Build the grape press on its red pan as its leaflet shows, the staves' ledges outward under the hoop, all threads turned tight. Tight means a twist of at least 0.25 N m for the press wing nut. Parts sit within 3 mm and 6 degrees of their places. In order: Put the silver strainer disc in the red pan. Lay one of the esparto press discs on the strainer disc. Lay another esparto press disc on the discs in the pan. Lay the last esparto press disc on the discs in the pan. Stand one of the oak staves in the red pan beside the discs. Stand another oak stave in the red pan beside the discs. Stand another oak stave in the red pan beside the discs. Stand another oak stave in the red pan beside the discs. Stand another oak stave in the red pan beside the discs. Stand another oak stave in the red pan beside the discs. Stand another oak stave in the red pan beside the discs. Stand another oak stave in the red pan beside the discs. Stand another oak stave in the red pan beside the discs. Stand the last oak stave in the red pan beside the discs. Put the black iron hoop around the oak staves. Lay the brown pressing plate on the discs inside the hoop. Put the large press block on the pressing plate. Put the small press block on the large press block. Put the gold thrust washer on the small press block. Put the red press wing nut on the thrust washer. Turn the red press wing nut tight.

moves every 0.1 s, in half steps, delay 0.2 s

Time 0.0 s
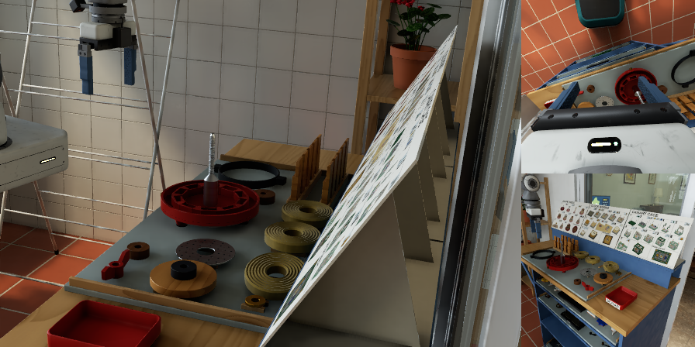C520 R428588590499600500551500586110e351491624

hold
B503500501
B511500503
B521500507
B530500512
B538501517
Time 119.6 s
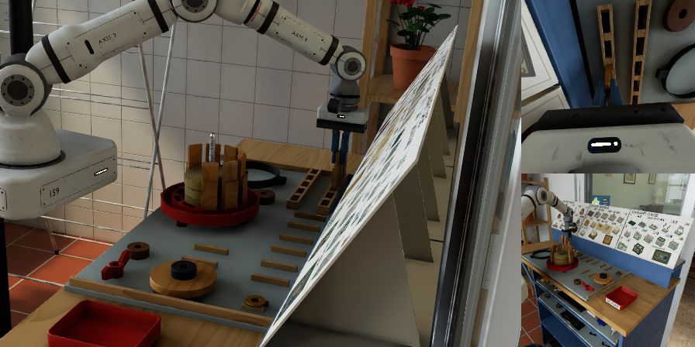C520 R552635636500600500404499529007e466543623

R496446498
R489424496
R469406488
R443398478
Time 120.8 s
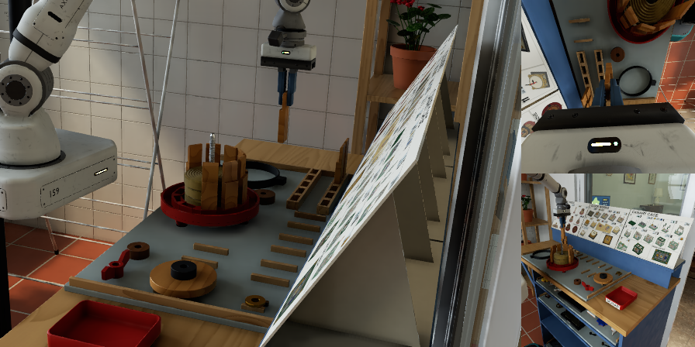C520 R512597620501600501404500529007e426502612

R380466450
R380468450
R379478449
R383492451
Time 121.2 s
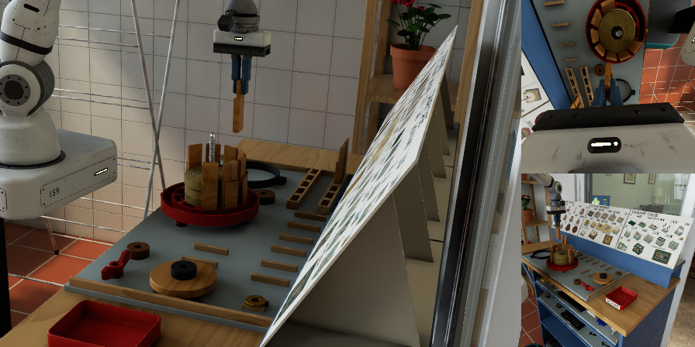C520 R487590610501600500404501529007e401493609

R403518461
R427544470
R458576481
R481598492
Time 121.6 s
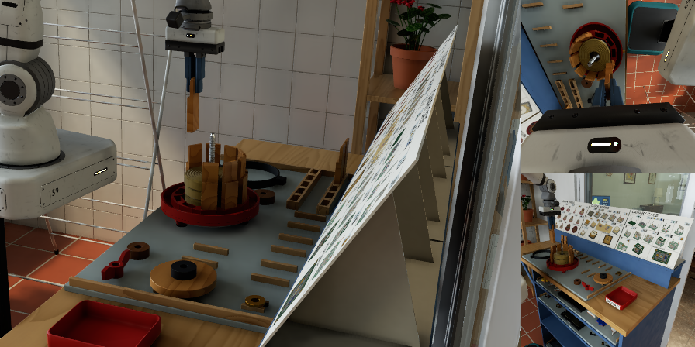C520 R466593602501600500404501529007e384491608

R496606498
R500598500
R500576500
R500552500
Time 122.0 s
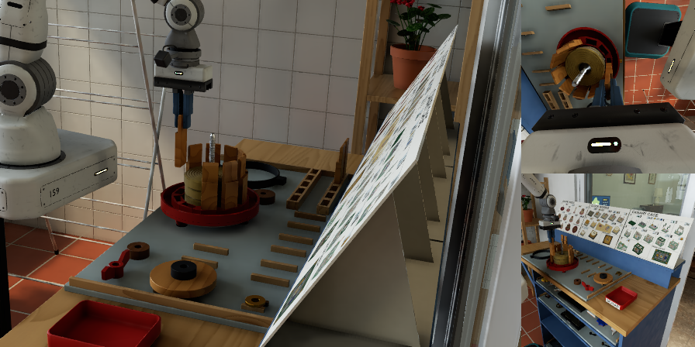C520 R464613601500600500404500529007e395492607

R500532500
R500520500
R500510500
hold
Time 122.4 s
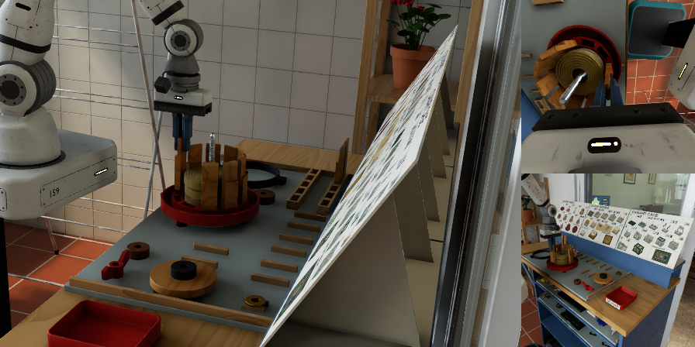C520 R464621601500600500404500529007e401493606

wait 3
R500500500
R500504500
R500508500
R500510500
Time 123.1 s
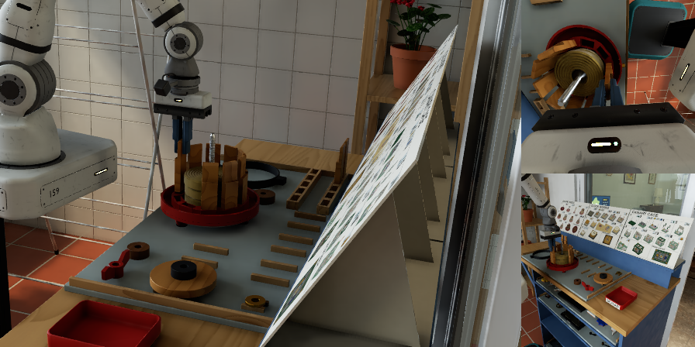C520 R464622601500600500404500529007e402494606

R500510500
R500512500
R500512500
R500510500
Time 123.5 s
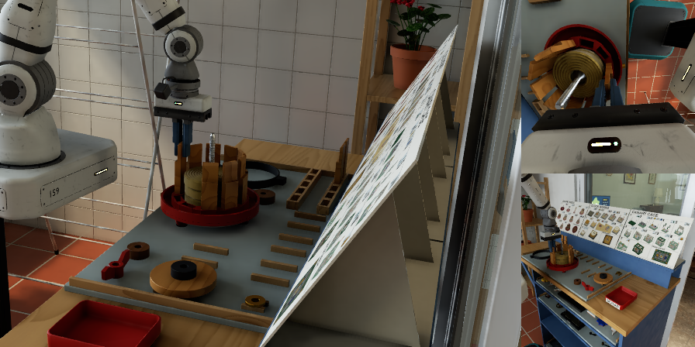C520 R464624601500600500404500529007e405494606

R500510500
R500510500
R500510500
R500508500
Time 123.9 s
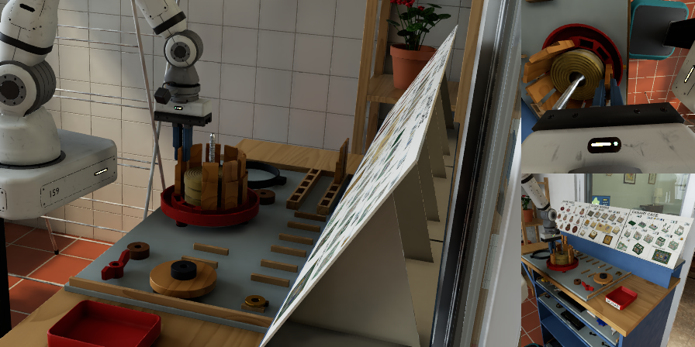C520 R464626601500600500404500529007e406495606

R500500500
hold
hold
hold
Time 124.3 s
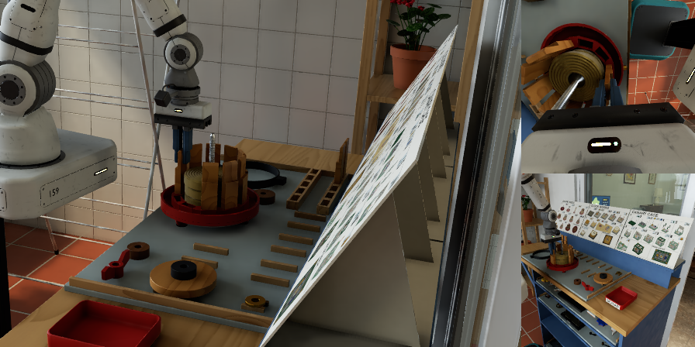C520 R464627601500600500404500529007e407495606

hold
hold
R500500500500500500515
hold
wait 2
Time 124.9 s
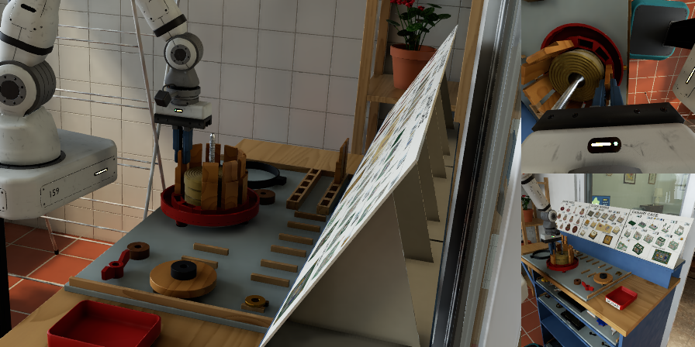C520 R464628601500600500404500529014e407495606

hold
R499492498
R499480498
R498456501
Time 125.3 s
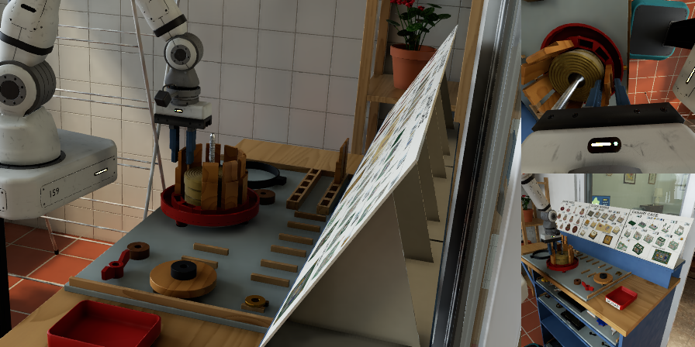C520 R464627600500600500404500529022e407495606

R501432502
R513412508
R530404517500500500508
R560416533
